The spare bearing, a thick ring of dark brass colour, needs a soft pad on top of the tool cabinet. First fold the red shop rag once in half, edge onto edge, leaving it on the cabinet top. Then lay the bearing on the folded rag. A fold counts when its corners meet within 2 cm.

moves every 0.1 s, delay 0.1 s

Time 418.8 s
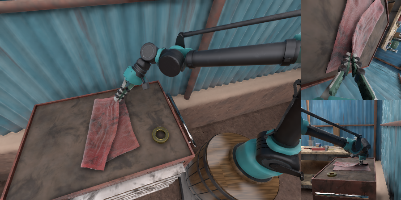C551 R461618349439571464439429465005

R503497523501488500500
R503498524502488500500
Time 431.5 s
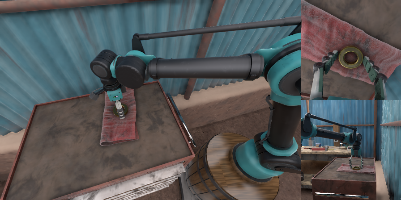C551 R462628338500600500464500593087

hold
hold
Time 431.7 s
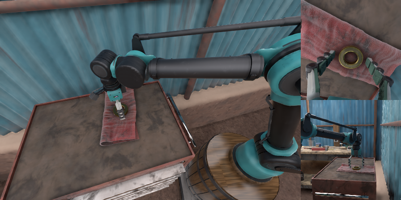C551 R462628338500600500464500593096

R501497500
R501489500
R502478499
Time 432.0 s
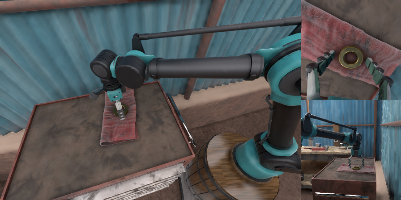C551 R462628338500600500464500593096

R505468498
R509461497
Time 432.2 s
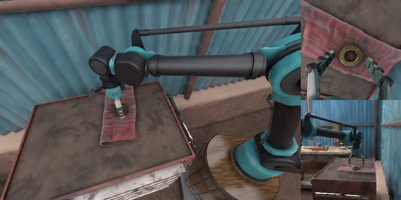C551 R462623338500600500464500593096

R513458496
R515460496
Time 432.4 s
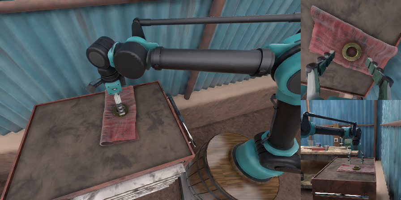C551 R464615338500600500464500593096

R513469496
R510480497
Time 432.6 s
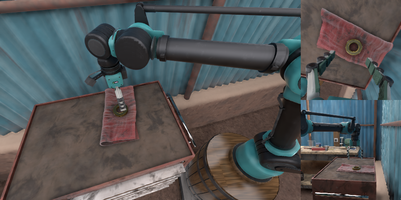C551 R467606337500600500464500593096

R505490498
R502496499
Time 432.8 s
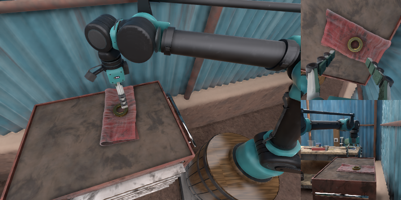C551 R469602336500600500464500593096

hold
hold
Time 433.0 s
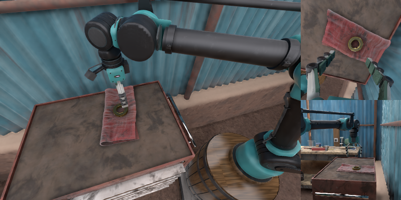C551 R469601336500600500464500593096

hold
hold
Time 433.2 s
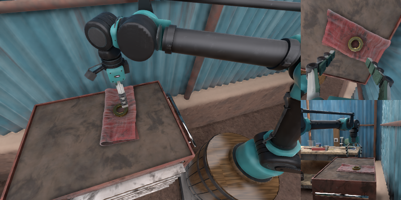C551 R469601336500600500464500593096

hold
hold
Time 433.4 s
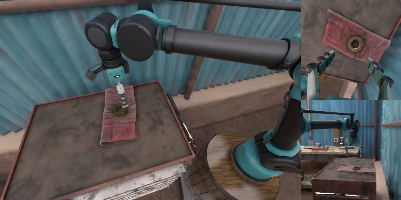C551 R469601336500600500464500593096

hold
hold
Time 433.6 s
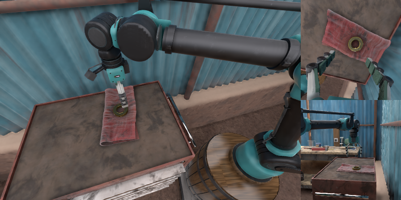C551 R469601336500600500464500593096

done
